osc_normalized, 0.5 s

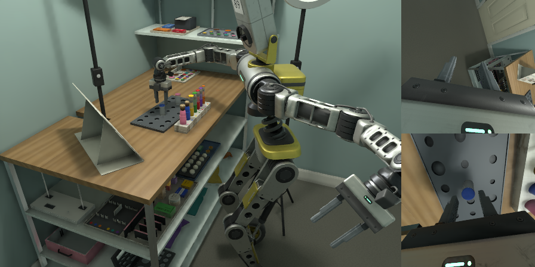R 466 -392 895, 0 0 -100, -89 45 0, 44. L 63 757 1089, 71 4 -70, 45 -80 41, 50. Base. Camera 360 1239 1606, -6 -87 -49, -100 7 0

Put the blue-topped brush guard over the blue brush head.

[-0.005, -0.001, -0.222, 0.000, 0.000, 0.000, 0.20, 0.000, 0.000, 0.000, 0.000, 0.000, 0.000, 0.09, 0.000, 0.000, 0.000]
